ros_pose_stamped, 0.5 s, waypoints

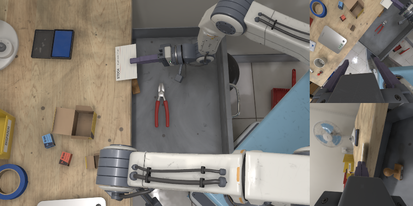R 805 97 173, 67 71 -21, -14 -15 -98, 0. L 493 359 505, 0 0 -100, 0 -100 0, 80. Camera 412 332 1292, 20 -15 -97, -72 -70 -4
right_pose: {position: {x: 0.8048, y: 0.0968, z: 0.1727}, orientation: {x: -0.722, y: 0.286, z: -0.231, w: 0.586}}
right_gripper: {position: 0.0000}
left_pose: {position: {x: 0.4926, y: 0.3588, z: 0.5047}, orientation: {x: -1.000, y: 0.000, z: 0.000, w: 0.000}}
left_gripper: {position: 0.0800}

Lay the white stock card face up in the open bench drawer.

right_pose: {position: {x: 0.7642, y: 0.0403, z: 0.1827}, orientation: {x: -0.748, y: 0.301, z: -0.219, w: 0.550}}
right_gripper: {position: 0.0005}
left_pose: {position: {x: 0.4925, y: 0.3587, z: 0.5049}, orientation: {x: -1.000, y: 0.000, z: 0.000, w: 0.000}}
